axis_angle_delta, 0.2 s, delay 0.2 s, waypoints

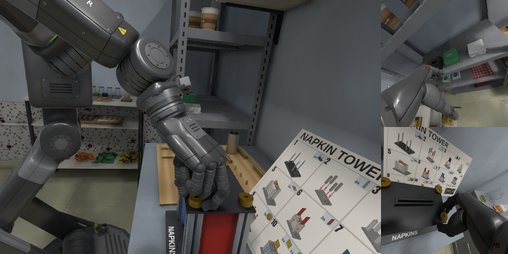R 199 -612 189, -1 1 -100, 58 -82 -1, 30, tips 15 24 125, 23 69 126, 7 69 125, -10 40 66, -21 39 59. L 337 426 400, 0 0 -100, -100 0 0, 96, tips 15 12 123, 21 -106 124, 4 -106 125, -13 -107 122, -28 -104 102. Base. Camera 39 -859 399, 46 83 -30, 88 -46 9

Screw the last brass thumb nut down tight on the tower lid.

right position: 0.1 -0.3 0.0; rotation: -0.03 -0.02 1.00 17.3; gripper: 3.0; thumb: 0.0 0.0 0.0; index: 0.0 0.0 0.0; middle: 0.0 0.1 0.0; ring: 0.0 0.0 -0.1; little: 0.1 0.0 -0.1
left position: 0.1 -0.1 0.0; rotation: -0.59 0.75 -0.30 0.2
base: 0.0 0.0 0.0
